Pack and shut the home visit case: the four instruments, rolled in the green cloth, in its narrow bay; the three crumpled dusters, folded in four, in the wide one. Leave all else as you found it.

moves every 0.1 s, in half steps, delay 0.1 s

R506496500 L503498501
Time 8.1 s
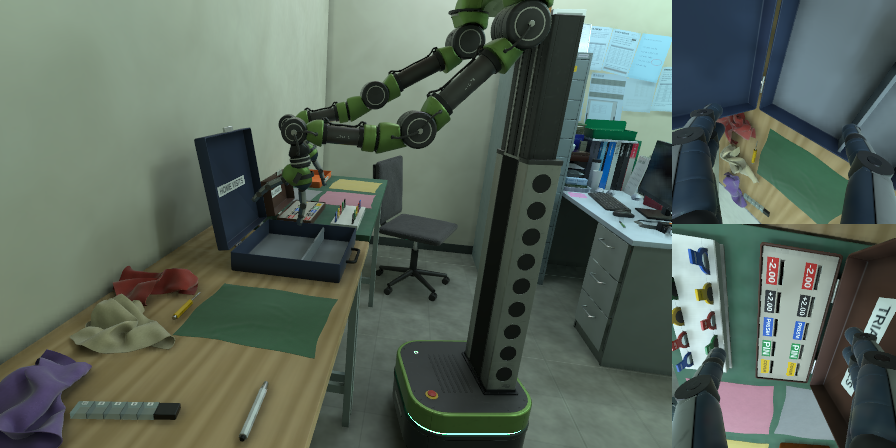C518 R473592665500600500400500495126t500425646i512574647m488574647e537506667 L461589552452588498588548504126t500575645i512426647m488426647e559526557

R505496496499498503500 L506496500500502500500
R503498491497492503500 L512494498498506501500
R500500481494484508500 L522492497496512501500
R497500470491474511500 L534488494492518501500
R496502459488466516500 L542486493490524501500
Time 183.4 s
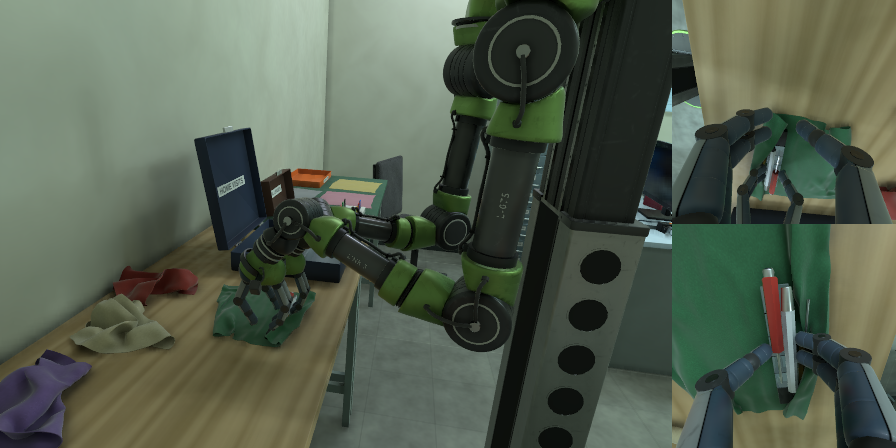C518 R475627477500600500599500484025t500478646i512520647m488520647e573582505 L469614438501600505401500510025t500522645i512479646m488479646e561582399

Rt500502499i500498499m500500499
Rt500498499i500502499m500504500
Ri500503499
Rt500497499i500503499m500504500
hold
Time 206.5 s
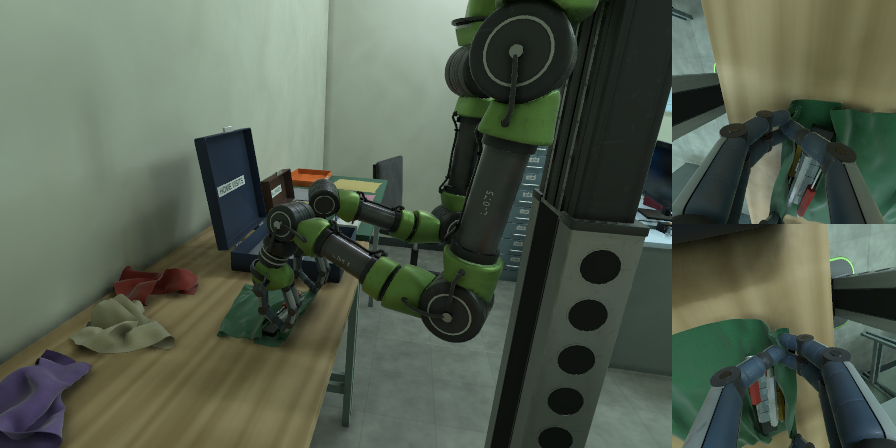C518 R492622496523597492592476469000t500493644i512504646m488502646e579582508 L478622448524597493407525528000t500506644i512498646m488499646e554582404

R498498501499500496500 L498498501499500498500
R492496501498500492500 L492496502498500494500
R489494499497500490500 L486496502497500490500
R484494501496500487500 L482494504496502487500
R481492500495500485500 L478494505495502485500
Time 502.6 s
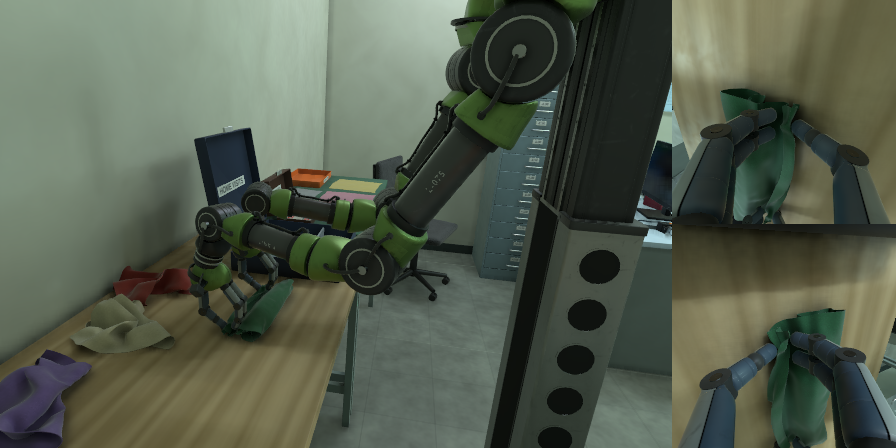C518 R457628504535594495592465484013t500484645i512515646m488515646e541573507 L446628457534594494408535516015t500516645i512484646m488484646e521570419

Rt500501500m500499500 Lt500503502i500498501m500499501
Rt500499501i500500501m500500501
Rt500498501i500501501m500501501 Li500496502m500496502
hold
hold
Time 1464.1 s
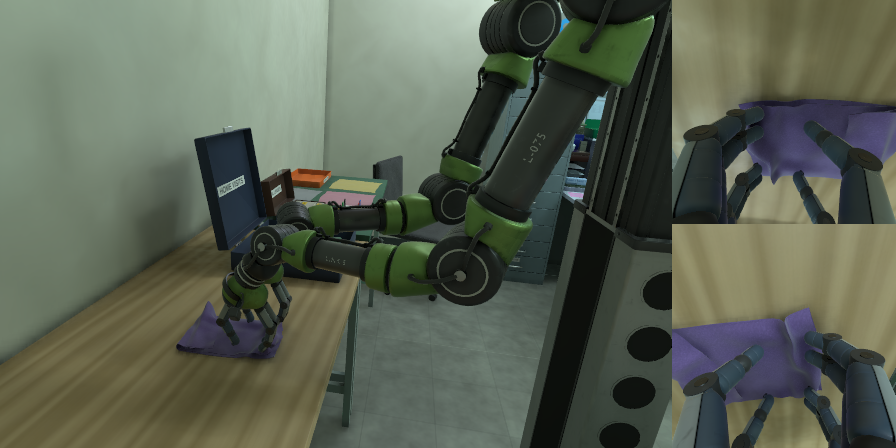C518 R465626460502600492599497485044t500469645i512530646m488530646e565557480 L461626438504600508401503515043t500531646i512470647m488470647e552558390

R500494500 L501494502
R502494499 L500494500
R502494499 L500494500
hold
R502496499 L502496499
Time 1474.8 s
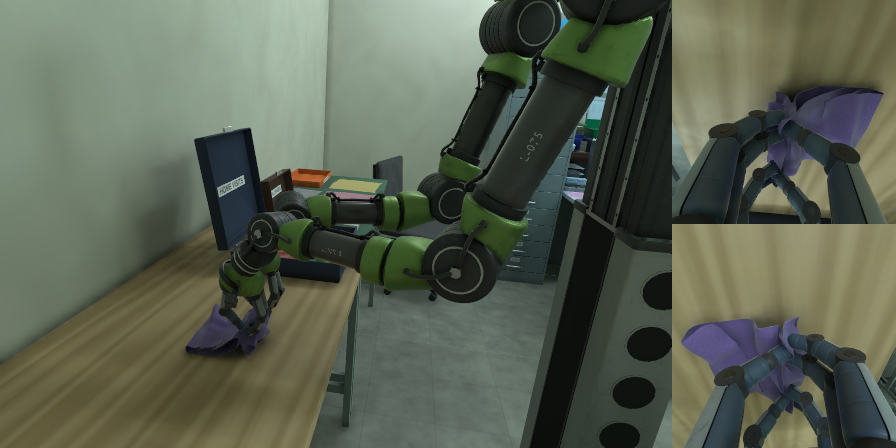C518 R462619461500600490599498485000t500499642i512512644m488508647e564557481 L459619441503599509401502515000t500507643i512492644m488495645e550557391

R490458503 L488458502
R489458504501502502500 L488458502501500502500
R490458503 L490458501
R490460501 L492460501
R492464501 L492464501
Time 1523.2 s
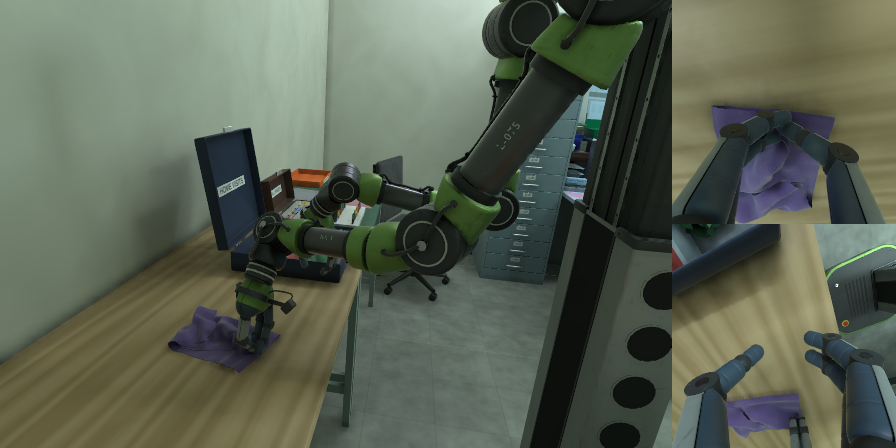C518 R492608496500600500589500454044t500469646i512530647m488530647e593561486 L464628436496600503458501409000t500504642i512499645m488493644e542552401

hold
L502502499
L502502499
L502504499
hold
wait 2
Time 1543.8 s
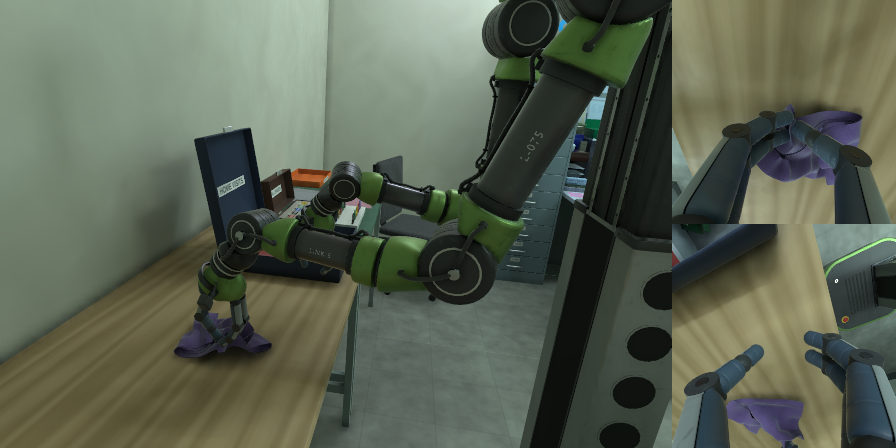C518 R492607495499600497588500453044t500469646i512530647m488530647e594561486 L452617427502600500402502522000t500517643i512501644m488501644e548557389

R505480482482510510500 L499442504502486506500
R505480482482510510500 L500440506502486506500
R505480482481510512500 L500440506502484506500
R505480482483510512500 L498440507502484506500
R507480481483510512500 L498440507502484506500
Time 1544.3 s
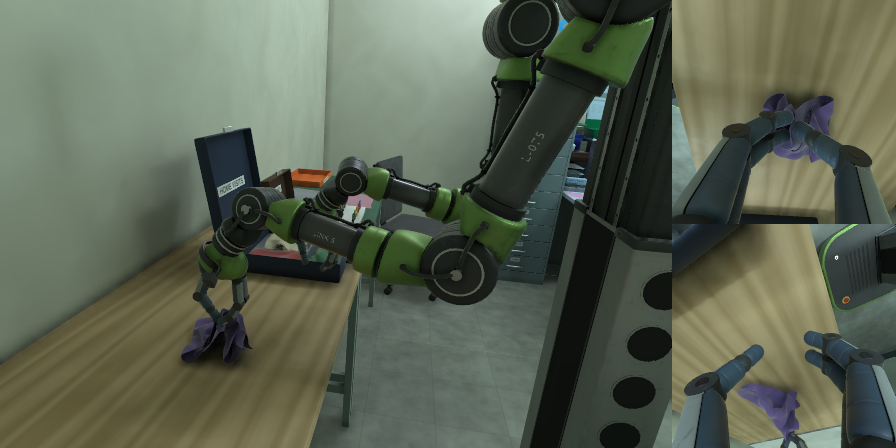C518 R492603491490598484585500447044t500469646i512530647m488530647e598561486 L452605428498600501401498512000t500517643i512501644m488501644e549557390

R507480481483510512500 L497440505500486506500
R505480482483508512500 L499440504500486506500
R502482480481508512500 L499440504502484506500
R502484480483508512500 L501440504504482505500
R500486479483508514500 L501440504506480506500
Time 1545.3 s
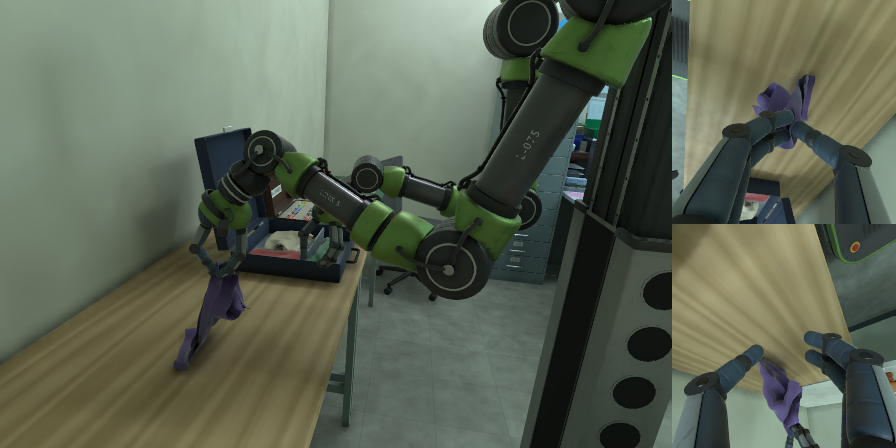C518 R491598483472590465578500437044t500469646i512530647m488530647e606561486 L451582430489599507402490485000t500517643i512501644m488501644e547556392

R493494477485506513500 L504434501513472508500
R493494477485506513500 L504434501513472508500
R492494475485506513500 L504436501514472510500
R490494476485506513500 L506436498512472511500
R490494476485506513500 L506436500512472511500
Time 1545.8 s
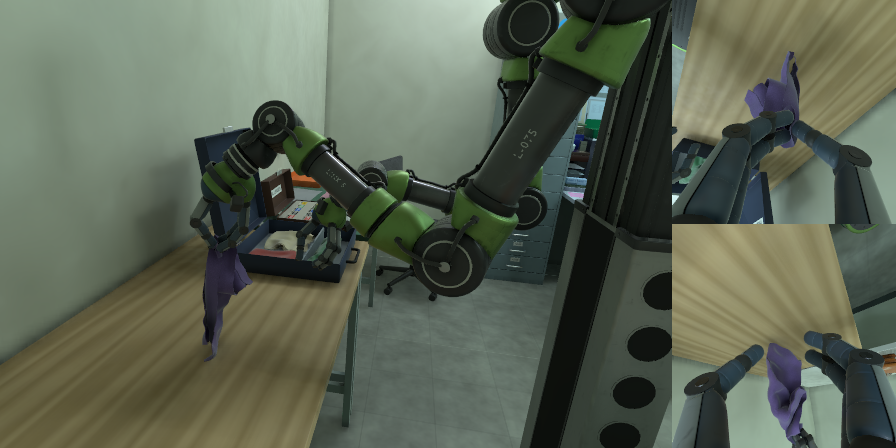C518 R489596478463583458575500434044t500469646i512530647m488530647e609560486 L451569430481597514407487465000t500517643i512501644m488502644e546556393

R492494475485506513500 L506434500512472511500
R492494475485506513500 L504436501510472512500
R492494475485506513500 L504436501510472512500
R493494477486508515500 L504434501508472512500
R491494478486508515500 L504434501509472514500
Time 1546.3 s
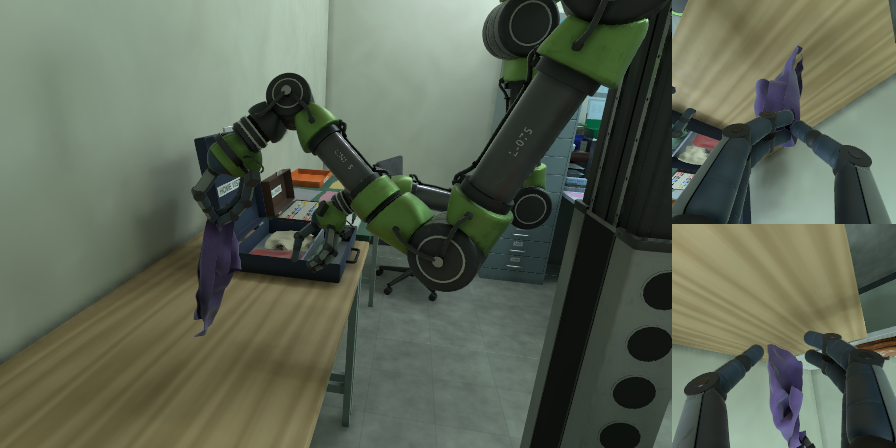C518 R486595473454574451572500431044t500469646i512530647m488530647e611560486 L452556430470594517417483447000t500517643i512501644m488502644e545555395

R492494475488508514500 L506436500509474514500
R493494477487506512500 L504440501508476512500
R493494479489504512500 L504448501506478511500
R495496485492504509500 L504460501505482509500
R496496489494502506500 L504472499
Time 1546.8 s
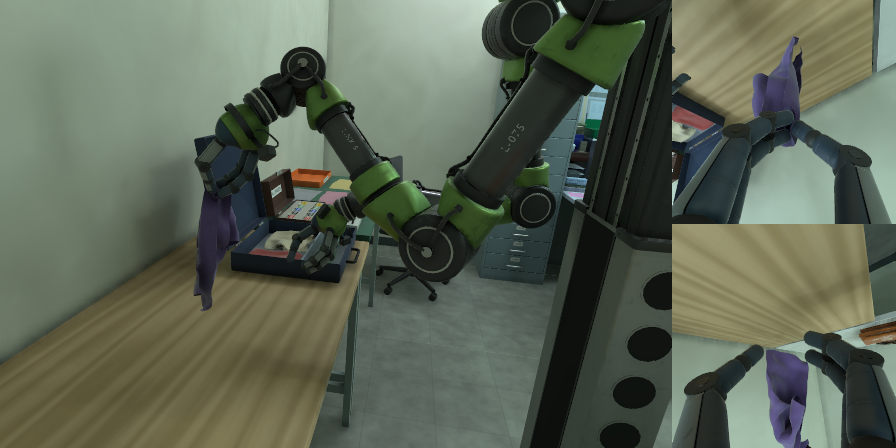C518 R484594469445565448569500427044t500469646i512530647m488530647e613559487 L452543431459590516430480432000t500517643i512501644m488502644e542553399

L504482499501494504500
R501498496499500503500
hold
hold
R502498499
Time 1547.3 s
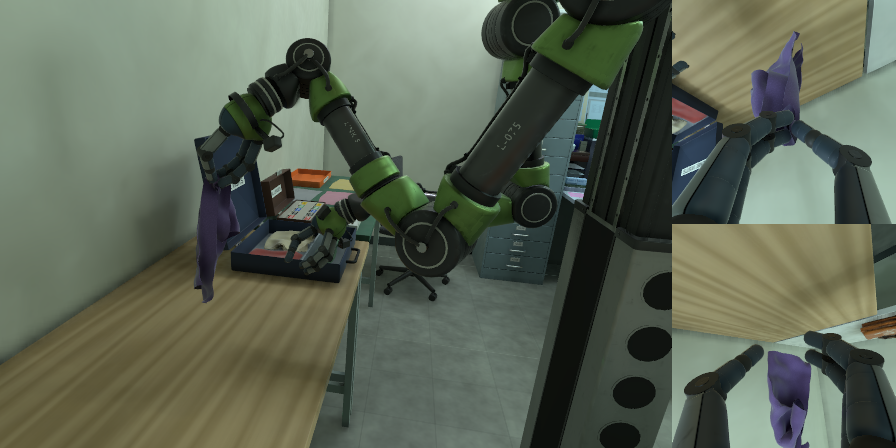C518 R483594467443562446568500427044t500469646i512530647m488530647e614559487 L452540431456589514434479428000t500517643i512501644m488502644e541552400

hold
hold
hold
hold
hold
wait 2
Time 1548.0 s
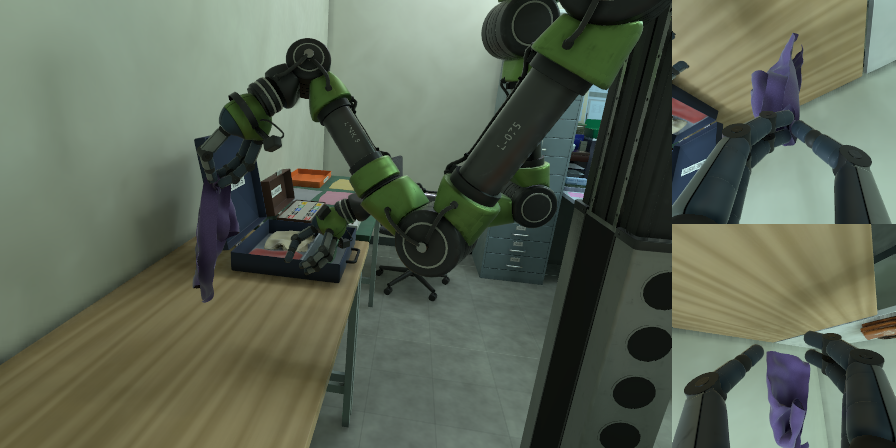C518 R483594467442562446568500427044t500469646i512530647m488530647e614559487 L452540431456589514434479428000t500517643i512501644m488502644e541552400

hold
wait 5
R499496498498500501500
R498490494t500507498i500495499m500495499 L501498497500502500500
R493482490496498501500t500503500i500497500m500497500 L501498497501506502500
R489472485494496502500t500507498i500495499m500495499 L501498497501510502500
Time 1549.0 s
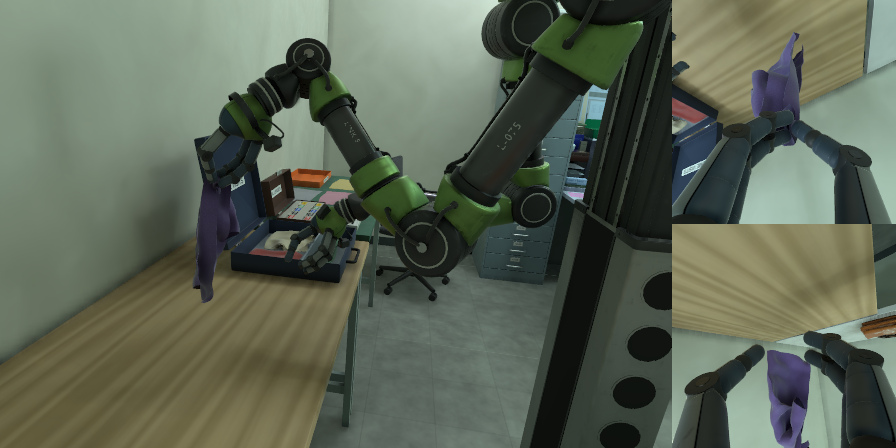C518 R483593467442561446568500427040t500472645i512528646m488529646e614559487 L452540431456589514434479428000t500517643i512501644m488502644e541552400

R484464482492494502500t500513497i500489498m500489498 L501500497500514500500
R483458478490494503500t500499501i500500501m500500501 L501498497502514499500
R480456477489494504500m500502501 L501498497502516499500
R479456475489494504500i500506501 L501498497501516502500
R479454475489494504500i500503500 L504498499500518500500
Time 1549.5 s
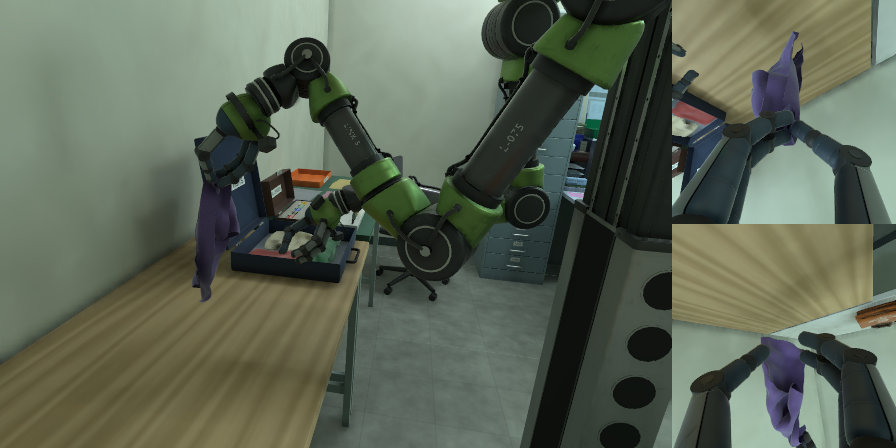C518 R479586463443557440571497429034t500474645i512525647m488525646e610560487 L452540431458588519427479435000t500517643i512501644m488502644e542553398

R479454475490492503500 L504498499500518500500
R479452475490492503500 L504498499500518500500
R479454475490494501500 L501500497500516500500
R479454475488494502500 L501500497501516502500
R479454475488494502500 L501498497501516502500
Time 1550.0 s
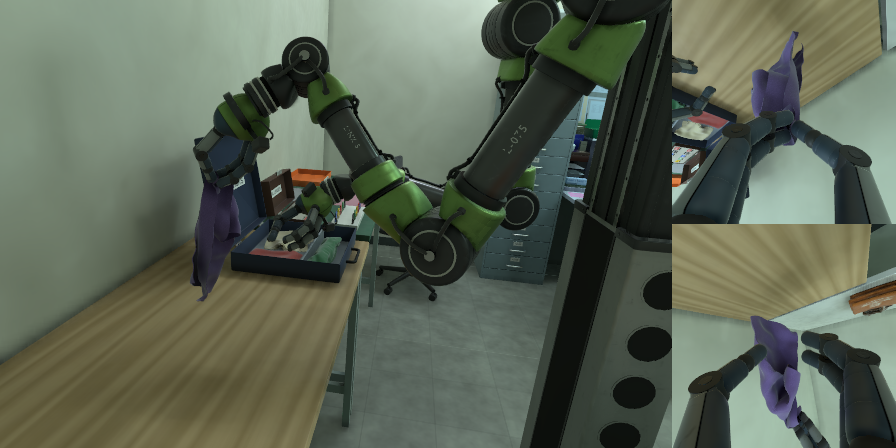C518 R475576458445552434574493433037t500472646i512527647m488527647e604561487 L452540431460589524420479444000t500516643i512501644m488502644e542554396

R479454475489494504500 L501498497501518502500
R479454475489494504500 L501496497500518500500
R479454475489494504500 L501498497500518500500
R480454477490494501500 L502498499502516499500
R481458479490494501500 L502500499502516499500
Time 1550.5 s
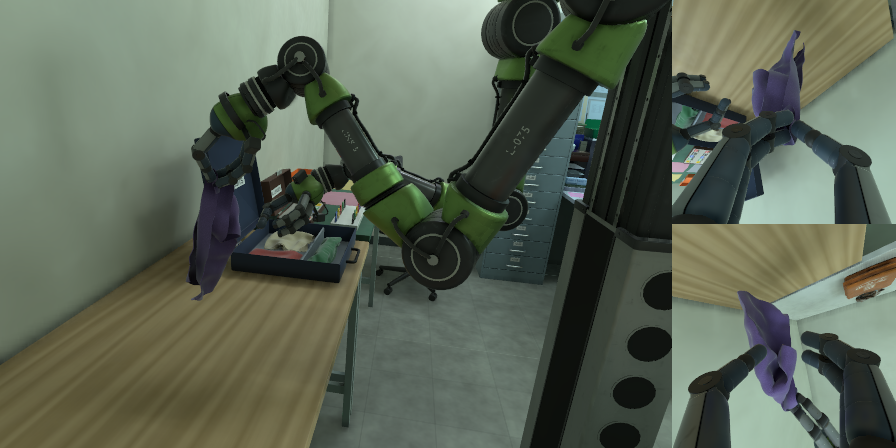C518 R470567453447545428577489437037t500472646i512527647m488527647e598561487 L452540431463588529414479454000t500516643i512501645m488502644e543554394

R483462480492494501500 L502500499500514500500
R489470485 L504498499500512500500
R493478490496498501500 L504498499
hold
hold
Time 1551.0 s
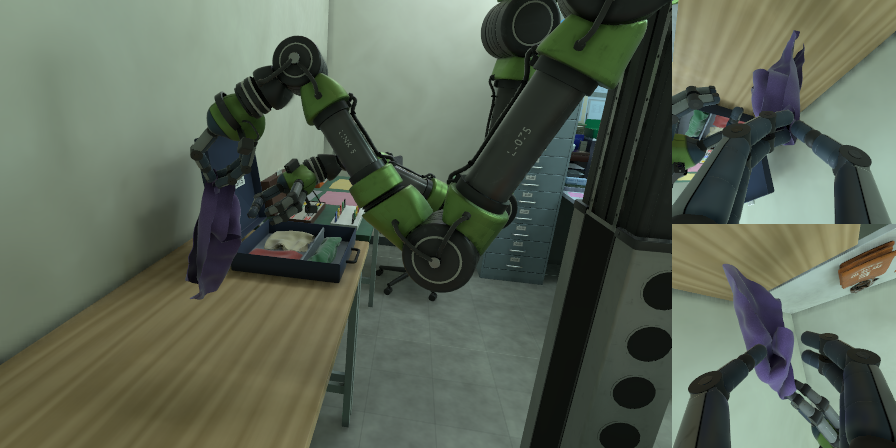C518 R467561450449541424579486440037t500472646i512527647m488527647e592561486 L452540431466588532410479462000t500516643i512501645m488502644e543554393

R501496497498500501500 L502498499
hold
hold
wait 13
R497502497
R490506495
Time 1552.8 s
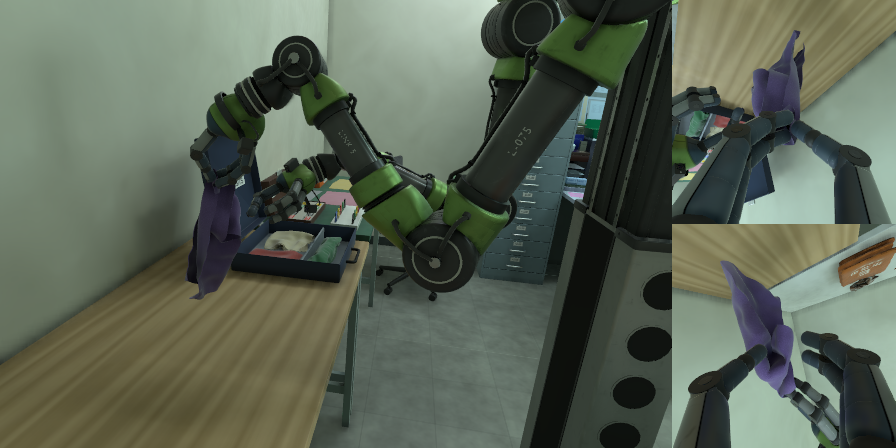C518 R467560449449540424579486440037t500472646i512527647m488527647e591561486 L452540431466588532410479462000t500516643i512501645m488502644e543554393

R480510490
R475514487
R472514484
R473516481
R476514478
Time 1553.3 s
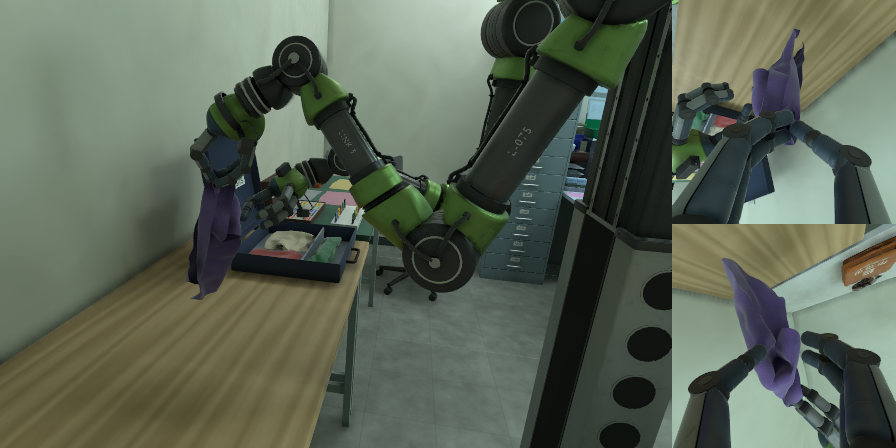C518 R462563447449540424579486440037t500472646i512527647m488527647e588561486 L452540431466588532410479462000t500516643i512501645m488502644e543554393

R482514476
R484512476
R485512478
R485510478
R486510477
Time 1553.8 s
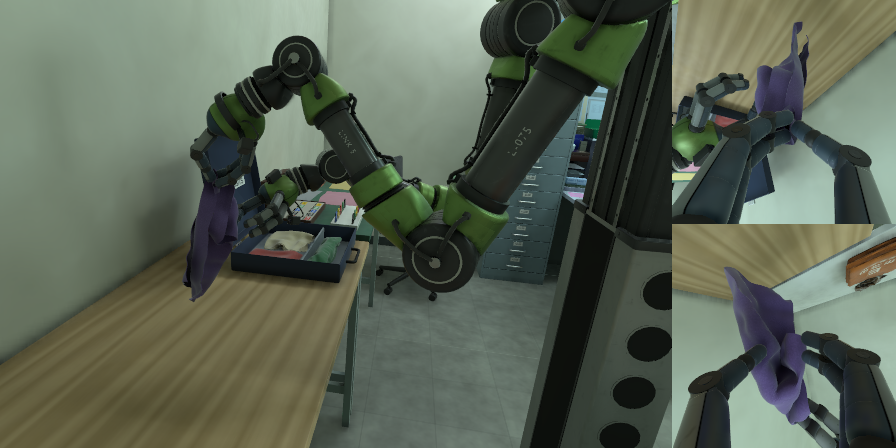C518 R458566443449540424579486440037t500472646i512527647m488527647e584561485 L452540431466588532410479462000t500516643i512501645m488502644e543554393

R488510481
R491508484
R494504489
hold
hold
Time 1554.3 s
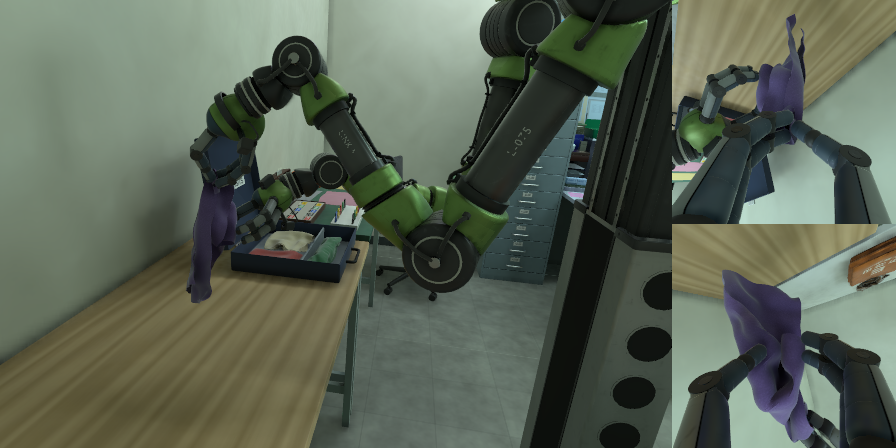C518 R455568439449540424579486440037t500472646i512527647m488527647e581561485 L452540431466588532410479462000t500516643i512501645m488502644e543554393

hold
hold
hold
hold
R503498501
hold
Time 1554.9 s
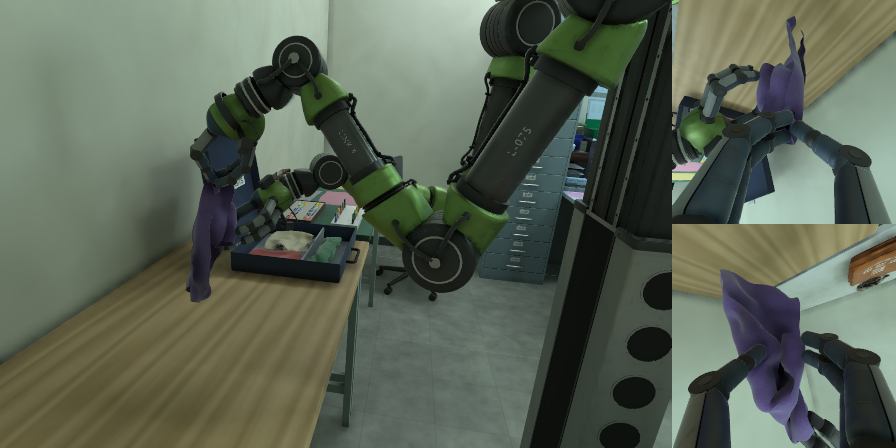C518 R455568439449540424579486440037t500472646i512527647m488527647e581561485 L452540431466588532410479462000t500516643i512501645m488502644e543554393

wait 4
Rt500505500i500496500m500496500
Rt500506500i500495500m500495500
hold
Rt500506500i500495500m500495500
Rt500506500i500495500m500495500
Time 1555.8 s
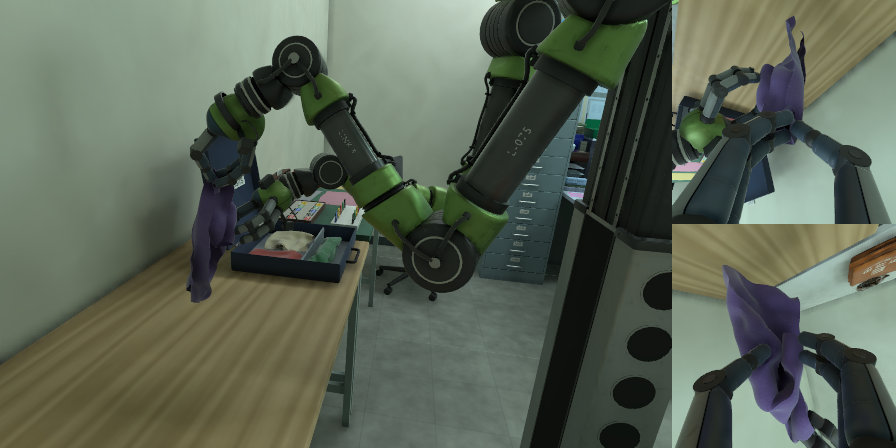C518 R455568439449540424579486440028t500477646i512523647m488523647e581561485 L452540431466588532410479462000t500516643i512501645m488502644e543554393

Rt500506500i500495500m500495500
Rt500506500i500495500m500495500
Rt500506500i500495500m500495500
Rt500506500i500495500m500495500
Rt500506500i500495500m500495500
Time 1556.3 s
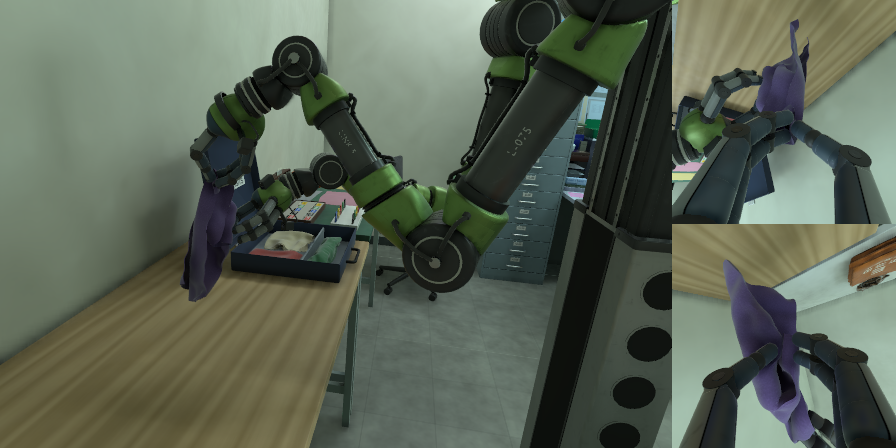C518 R455568439449540424579486440014t500486646i512516647m488516647e581561485 L452540431466588532410479462000t500516643i512501645m488502644e543554393

Rt500506500i500495500m500495500
Rt500506500i500495500m500495500
Rt500506500i500495500m500495500
Rt500506500i500495500m500495500
Ri500495500m500495500
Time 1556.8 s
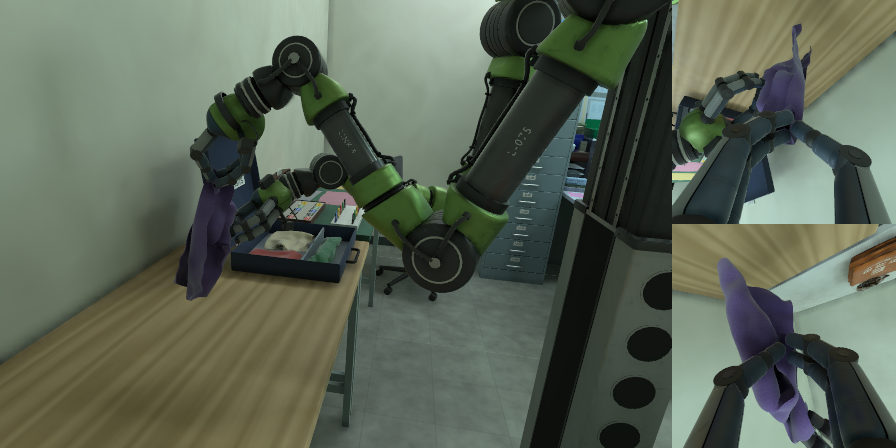C518 R455568439449540424579486440000t500494646i512510647m488510647e581561485 L452540431466588532410479462000t500516643i512501645m488502644e543554393

Ri500495500m500494500
Ri500494499m500494499
Ri500493499m500493499
Rt500513493i500490495m500490495
Rt500524485i500482490m500482490
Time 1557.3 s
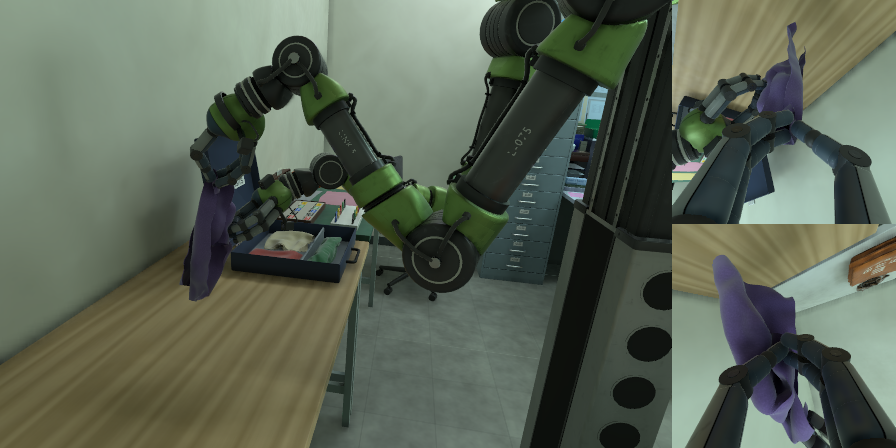C518 R455568439449540424579486440000t500496647i512505647m488505648e581561485 L452540431466588532410479462000t500516643i512501645m488502644e543554393

Rt500532477i500476485m500475485
Rm500477486
Rt500527481i500478487
Rt500522484i500482489m500482489
Rt500517487i500485491
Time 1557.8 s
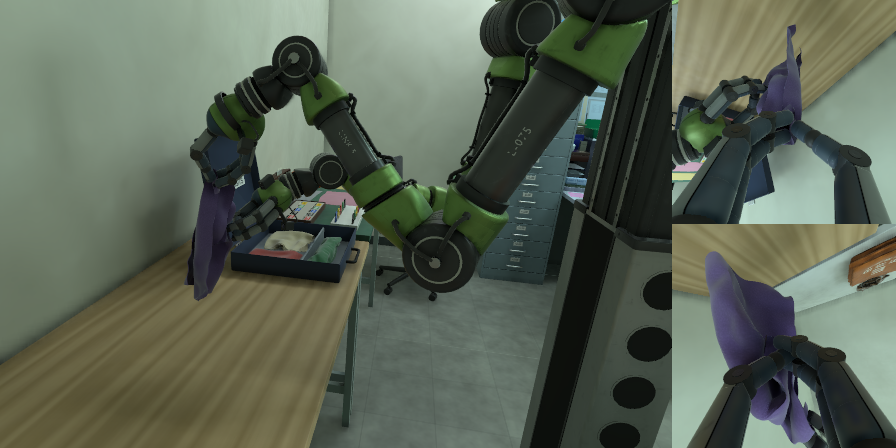C518 R455568439449540424579486440000t500508640i512496642m488496643e581561485 L452540431466588532410479462000t500516643i512501645m488502644e543554393

hold
hold
hold
hold
hold
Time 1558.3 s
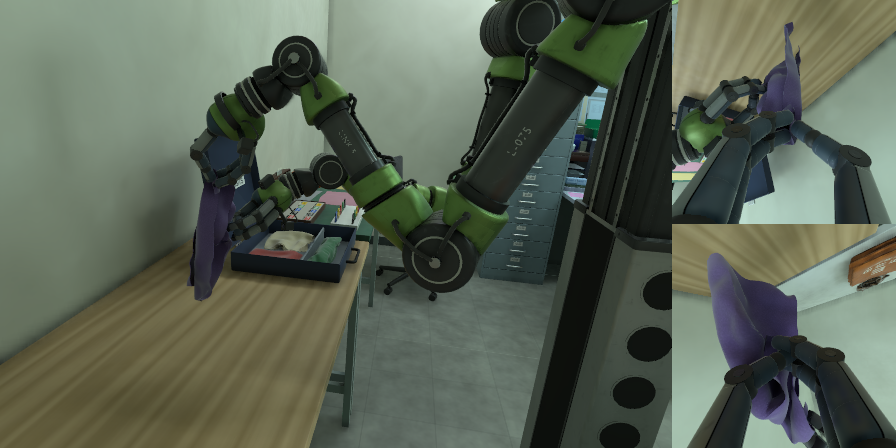C518 R455568439449540424579486440000t500508640i512496642m488496643e581561485 L452540431466588532410479462000t500516643i512501645m488502644e543554393

hold
hold
hold
hold
hold
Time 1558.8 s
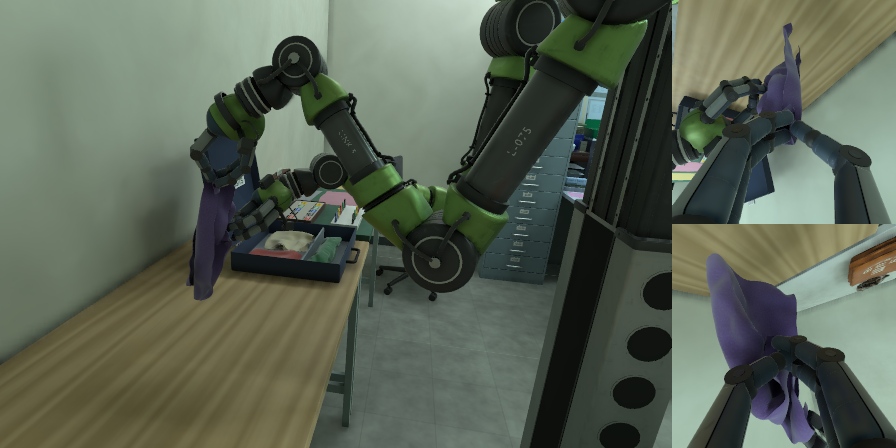C518 R455568439449540424579486440000t500508640i512496642m488496643e581561485 L452540431466588532410479462000t500516643i512501645m488502644e543554393

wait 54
R505496503
R508494504t500510492i500492495m500492495
R511488509t500489501i500509501m500509501
R514484512t500473505i500523504m500522504
R515480514i500521504
R515480514t500475507i500523506m500522506
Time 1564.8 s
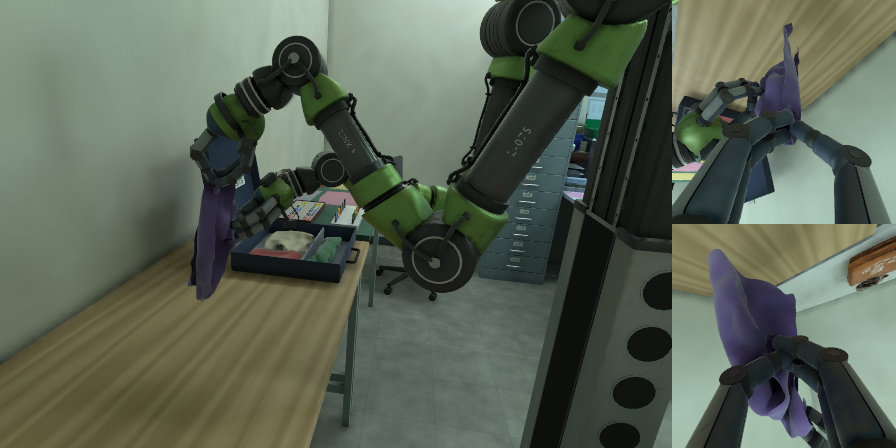C518 R456566441449541424579486440000t500504639i512497641m488497641e582561485 L452540431466588532410479462000t500516643i512501645m488502644e543554393

R514480512t500473508i500524507m500524507
R513478508m500524507
R512476505i500511502m500513502
R509474501t500496500
R509474501
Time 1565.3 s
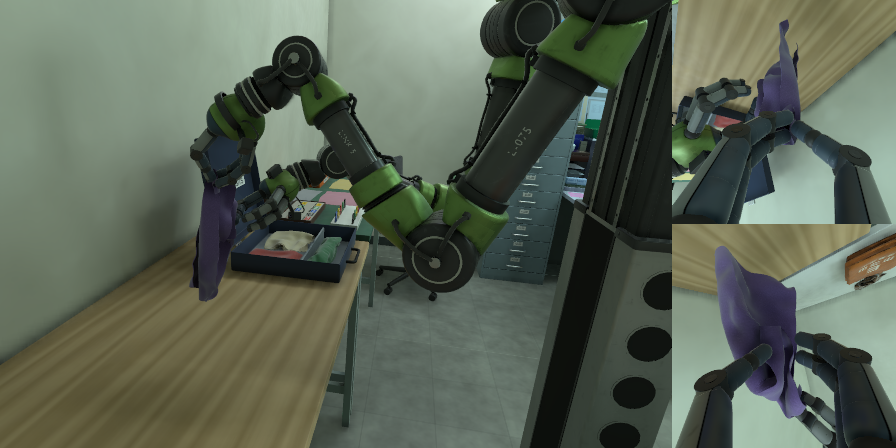C518 R459562443449540424579486440027t500477646i512521647m488521647e584561485 L452540431466588532410479462000t500516643i512501645m488502644e543554393

R508472499
R508472499
R510474497
R508476498
R508480498
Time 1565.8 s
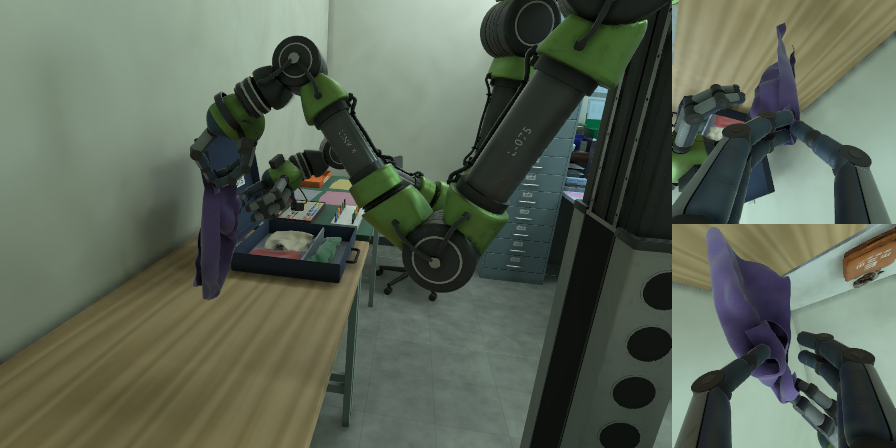C518 R460557443449540424579486440030t500476645i512523647m488523646e583561485 L452540431466588532410479462000t500516643i512501645m488502644e543554393

hold
hold
hold
hold
hold
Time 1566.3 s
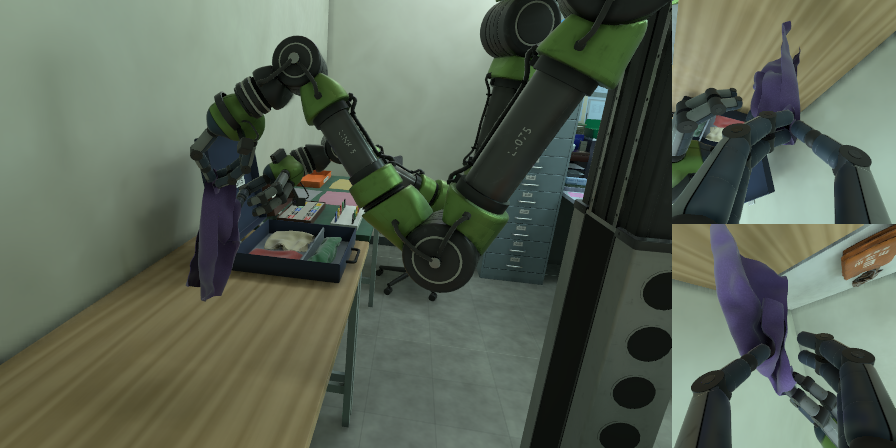C518 R461555443449540424579486440030t500476645i512523647m488523646e583561485 L452540431466588532410479462000t500516643i512501645m488502644e543554393

hold
hold
hold
hold
hold
